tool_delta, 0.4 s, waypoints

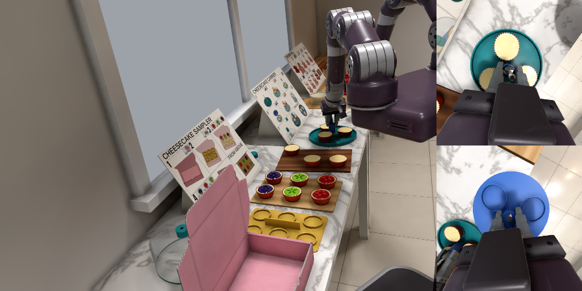R 616 558 1630, -5 94 34, 99 0 15, 28. L 401 610 1485, 2 89 46, 100 1 -7, 27. Base. Camera 686, -7 39 92, 98 17 0

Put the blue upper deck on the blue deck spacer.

R500500500500500500487 L492500515500500500488 B500500500
